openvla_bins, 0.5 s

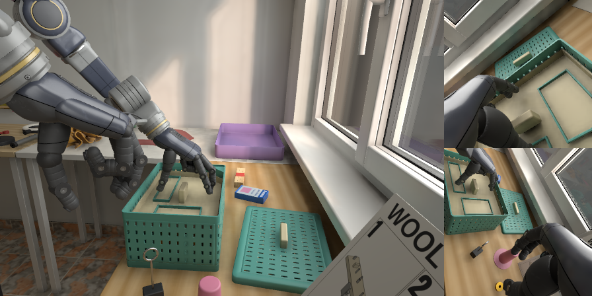R -145 50 324, -3 95 30, 75 -18 64, 38, tips 15 20 124, 24 73 126, 7 73 125, -10 40 66, -22 39 60. L -86 90 650, 0 96 29, -100 -1 6, 96, tips 15 11 123, 23 -105 125, 6 -104 125, -10 -41 65, -21 -39 59. Base. Camera 403, 2 -95 -30

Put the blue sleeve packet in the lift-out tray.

128 128 128 128 128 128 100 128 128 128 128 128 128 128 128 128 128 128 128 128 128 128 145 96 136 129 135 132 255 128 128 128 128 128 128 128 128 128 128 128 128 128 128 128 128 128 128
